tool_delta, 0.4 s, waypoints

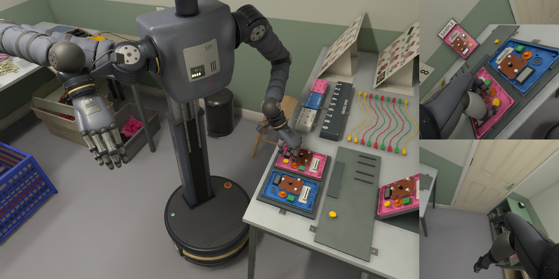R -267 475 504, 0 100 0, 51 0 -86, 96, tips 15 -12 123, 21 106 124, 4 106 125, -13 107 122, -28 104 102. L 256 889 823, 0 100 1, -76 -1 66, 17, tips 15 -24 125, 15 -69 126, 6 -44 71, -10 -41 63, -21 -40 57. Base. Camera 1740, -5 68 73, 100 7 0

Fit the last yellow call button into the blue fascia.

R500500500 L564364480500500484499t500499499i500501499m500500503r500501502l500501502 B500500500
